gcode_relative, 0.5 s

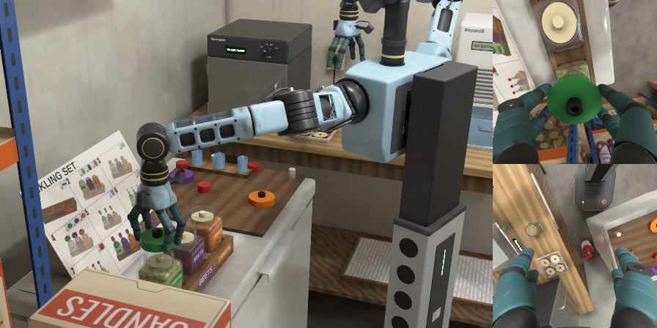R 347 -218 358, 0 0 -100, 0 100 0, 112, tips 19 -66 131, 19 66 131, -19 66 131, -19 -66 131. L 152 744 184, 0 1 -100, -99 -13 0, 63, tips 19 39 131, 19 -40 131, -19 -40 131, -19 39 131. Base. Camera -855 1550 905, 62 -67 -40, -73 -68 0

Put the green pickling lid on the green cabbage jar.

T1 G91 G1 X0.0 Y0.3 Z0.1
T2 G91 G1 X0.3 Y-0.5 Z-30.3 A-0.3 B-0.4 C0.0 S47.7
